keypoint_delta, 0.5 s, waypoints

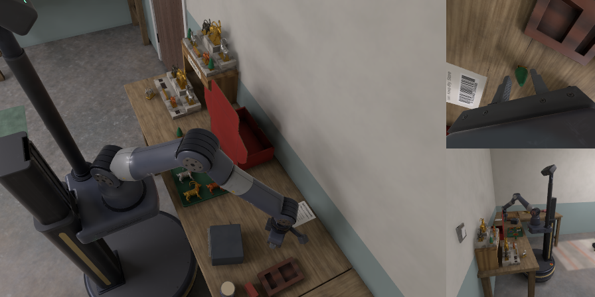R 206 1106 446, 0 100 1, -39 1 -92, 43. Base. Camera 1147, 1 79 61, 100 -2 0

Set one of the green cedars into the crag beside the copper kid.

R500514500501501499501501499 B500500500
